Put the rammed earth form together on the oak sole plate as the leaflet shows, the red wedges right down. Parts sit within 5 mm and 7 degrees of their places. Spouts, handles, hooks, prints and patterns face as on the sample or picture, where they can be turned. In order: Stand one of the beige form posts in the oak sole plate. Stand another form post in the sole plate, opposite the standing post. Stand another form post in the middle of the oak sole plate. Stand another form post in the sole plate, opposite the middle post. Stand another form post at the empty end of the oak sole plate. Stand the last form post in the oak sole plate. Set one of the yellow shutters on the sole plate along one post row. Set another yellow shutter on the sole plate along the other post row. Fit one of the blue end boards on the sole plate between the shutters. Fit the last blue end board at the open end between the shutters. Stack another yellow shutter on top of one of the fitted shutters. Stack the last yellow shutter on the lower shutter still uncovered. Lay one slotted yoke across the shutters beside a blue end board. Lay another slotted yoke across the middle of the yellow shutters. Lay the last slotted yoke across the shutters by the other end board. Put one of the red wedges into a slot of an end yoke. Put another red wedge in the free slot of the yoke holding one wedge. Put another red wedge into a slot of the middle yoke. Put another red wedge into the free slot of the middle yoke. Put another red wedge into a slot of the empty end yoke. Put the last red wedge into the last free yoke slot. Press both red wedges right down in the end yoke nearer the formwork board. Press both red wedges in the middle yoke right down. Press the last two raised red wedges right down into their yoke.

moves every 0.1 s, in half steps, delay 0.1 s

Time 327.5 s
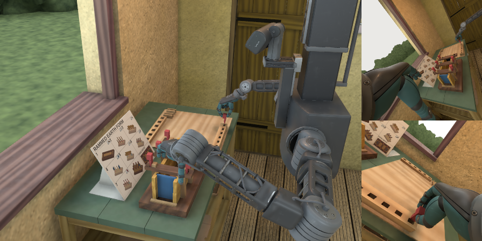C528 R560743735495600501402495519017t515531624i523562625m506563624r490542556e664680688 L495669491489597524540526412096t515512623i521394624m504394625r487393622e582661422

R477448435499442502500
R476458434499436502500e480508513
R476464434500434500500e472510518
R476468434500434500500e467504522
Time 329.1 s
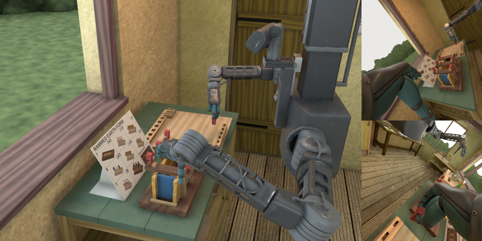C528 R541718677498600496510497401017t515530624i523562625m506563624r490543556e622667706 L495669491489597524540526412096t515512623i521394624m504394625r487393622e582661422

R475486429500436500500
R475488429500436500500
R475490429503436499500e402460486
R476490427503436499500e402458479
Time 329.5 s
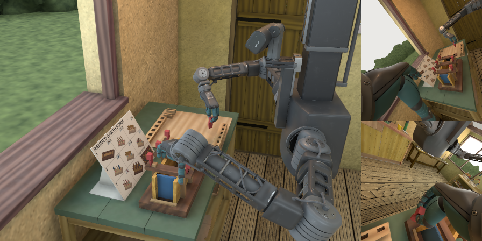C528 R536716660500600497559498419017t515530624i523562625m506563624r490543556e602659704 L495669491489597524540526412096t515512623i521394624m504394625r487393622e582661422

R474490426503436499500e400460471
R475492424503436499500e398468463
R473494421502438501500e399472454
R471498419502450501500e410476451
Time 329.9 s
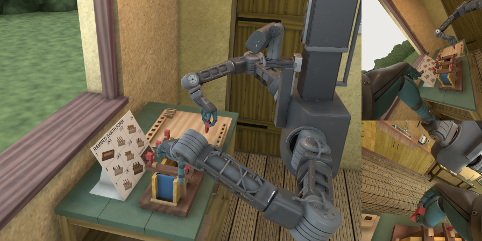C528 R530714644501600500589499455017t515530624i523562625m506563624r490543556e581652697 L495669491489597524540526412096t515512623i521394624m504394625r487393622e582661422

R473500423502464501500e423484453
R480504442502480501500e446488463
R489508462500492500500
R495506482
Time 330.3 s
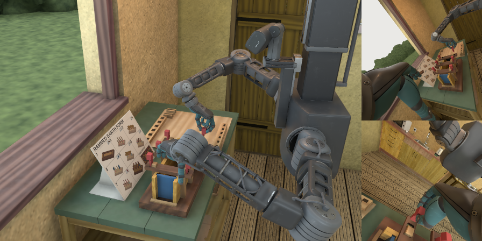C528 R526715632501600501596500472017t515530624i523562625m506563624r490543556e568649688 L495669491489597524540526412096t515512623i521394624m504394625r487393622e582661422

hold
hold
hold
hold
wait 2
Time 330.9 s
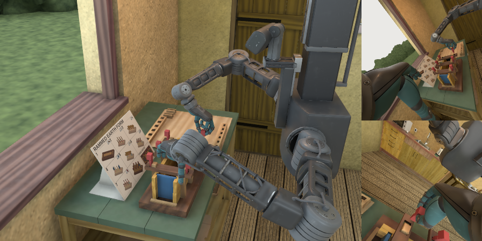C528 R526715631501600501596499472017t515530624i523562625m506563624r490543556e568649688 L495669491489597524540526412096t515512623i521394624m504394625r487393622e582661422

R497514505503502502500
R496526507507502504500
R496530507505502503500
R496524502
